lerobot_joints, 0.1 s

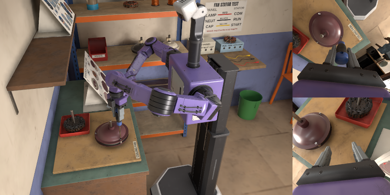R joints 94 82 62 134 39 37 26, 464 -203 86, 57 41 -71, 58 -81 0, 66. L joints 121 27 69 104 87 94 -103, 450 55 218, 1 1 -100, -57 82 0, 33. Torso joints 736. Base. Camera 510 1072 988, -17 -82 -55, -98 21 -1
{"right_j1.pos": 94.1, "right_j2.pos": 81.8, "right_j3.pos": 62.0, "right_j4.pos": 133.7, "right_j5.pos": 39.1, "right_j6.pos": 36.9, "right_j7.pos": 25.7, "right_grip.pos": 70, "left_j1.pos": 121.0, "left_j2.pos": 27.1, "left_j3.pos": 68.8, "left_j4.pos": 104.4, "left_j5.pos": 86.6, "left_j6.pos": 93.9, "left_j7.pos": -103.5, "left_grip.pos": 35, "t1.pos": 735.9, "forward.pos": 0.0, "left.pos": 0.0, "turn_left.pos": 0.0}

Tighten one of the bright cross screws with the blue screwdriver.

{"right_j1.pos": 94.2, "right_j2.pos": 81.8, "right_j3.pos": 62.0, "right_j4.pos": 133.6, "right_j5.pos": 39.1, "right_j6.pos": 36.9, "right_j7.pos": 25.7, "right_grip.pos": 70, "left_j1.pos": 121.2, "left_j2.pos": 27.2, "left_j3.pos": 68.6, "left_j4.pos": 104.6, "left_j5.pos": 87.1, "left_j6.pos": 93.2, "left_j7.pos": -131.8, "left_grip.pos": 0, "t1.pos": 735.7, "forward.pos": 0.0, "left.pos": 0.0, "turn_left.pos": 0.0}
